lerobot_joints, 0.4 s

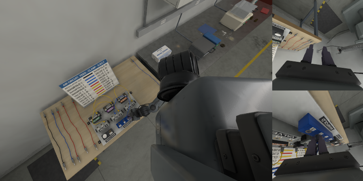R joints -33 32 -41 104 26 -23 19, 237 -174 70, 63 15 -76, -22 97 1, 12. L joints -48 27 -8 130 10 -38 7, 301 277 215, 68 -1 -73, 18 97 16, 31. Torso joints 737. Base. Head -87 67. Camera 163 -58 965, 2 -39 -92, -100 -5 0
{"right_j1.pos": -32.8, "right_j2.pos": 32.1, "right_j3.pos": -41.0, "right_j4.pos": 104.2, "right_j5.pos": 25.6, "right_j6.pos": -23.0, "right_j7.pos": 19.4, "right_grip.pos": 13, "left_j1.pos": -48.3, "left_j2.pos": 27.1, "left_j3.pos": -7.8, "left_j4.pos": 129.8, "left_j5.pos": 10.1, "left_j6.pos": -37.7, "left_j7.pos": 6.5, "left_grip.pos": 33, "t1.pos": 736.7, "forward.pos": 0.0, "left.pos": 0.0, "turn_left.pos": 0.0, "pan.pos": -87.0, "tilt.pos": 67.2}

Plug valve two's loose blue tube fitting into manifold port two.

{"right_j1.pos": -32.9, "right_j2.pos": 32.2, "right_j3.pos": -41.0, "right_j4.pos": 104.2, "right_j5.pos": 25.7, "right_j6.pos": -22.5, "right_j7.pos": 19.5, "right_grip.pos": 34, "left_j1.pos": -48.3, "left_j2.pos": 27.1, "left_j3.pos": -7.8, "left_j4.pos": 129.7, "left_j5.pos": 10.1, "left_j6.pos": -37.7, "left_j7.pos": 6.5, "left_grip.pos": 33, "t1.pos": 736.9, "forward.pos": 0.1, "left.pos": 0.0, "turn_left.pos": 0.0, "pan.pos": -87.0, "tilt.pos": 67.2}
